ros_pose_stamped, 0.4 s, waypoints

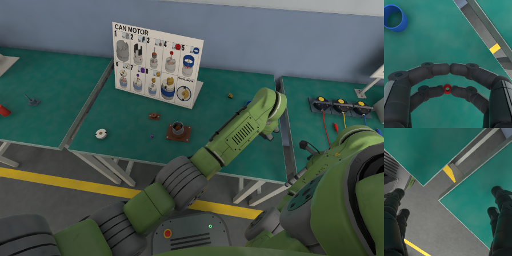R 236 -444 43, 2 1 -100, 54 -84 1, 126, tips 18 -74 147, 18 74 147, -18 74 147, -18 -74 147. L 429 -342 71, 21 -32 -92, -83 -56 1, 0, tips 19 8 130, 18 -4 131, -18 -12 130, -18 12 130. Base. Camera 100 -13 683, 52 -8 -85, -15 -99 0
right_pose: {position: {x: 0.2361, y: -0.4444, z: 0.0428}, orientation: {x: -0.960, y: -0.281, z: -0.009, w: 0.000}}
right_gripper: {position: 0.1261}
right_thumb: {thumb_x: 0.0184, thumb_y: -0.0738, thumb_z: 0.1467}
right_index: {index_x: 0.0184, index_y: 0.0737, index_z: 0.1467}
right_middle: {middle_x: -0.0184, middle_y: 0.0737, middle_z: 0.1467}
right_ring: {ring_x: -0.0184, ring_y: -0.0737, ring_z: 0.1467}
left_pose: {position: {x: 0.4291, y: -0.3419, z: 0.0710}, orientation: {x: 0.868, y: -0.457, z: 0.171, w: 0.094}}
left_gripper: {position: 0.0000}
left_thumb: {thumb_x: 0.0189, thumb_y: 0.0081, thumb_z: 0.1305}
left_index: {index_x: 0.0184, index_y: -0.0044, index_z: 0.1306}
left_middle: {middle_x: -0.0184, middle_y: -0.0125, middle_z: 0.1303}
left_ring: {ring_x: -0.0184, ring_y: 0.0121, ring_z: 0.1304}
base: {forward: 0.0000, left: 0.0000, turn_left: 0.000}

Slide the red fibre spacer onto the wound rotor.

right_pose: {position: {x: 0.2362, y: -0.4445, z: 0.0428}, orientation: {x: -0.960, y: -0.281, z: -0.009, w: -0.001}}
left_pose: {position: {x: 0.4555, y: -0.2399, z: 0.1035}, orientation: {x: 0.903, y: -0.385, z: 0.174, w: 0.076}}
left_thumb: {thumb_x: 0.0189, thumb_y: 0.0071, thumb_z: 0.1295}
left_index: {index_x: 0.0184, index_y: -0.0007, index_z: 0.1286}
left_middle: {middle_x: -0.0184, middle_y: -0.0097, middle_z: 0.1292}
left_ring: {ring_x: -0.0184, ring_y: 0.0093, ring_z: 0.1292}
base: {forward: -0.0001, left: 0.0001, turn_left: 0.000}
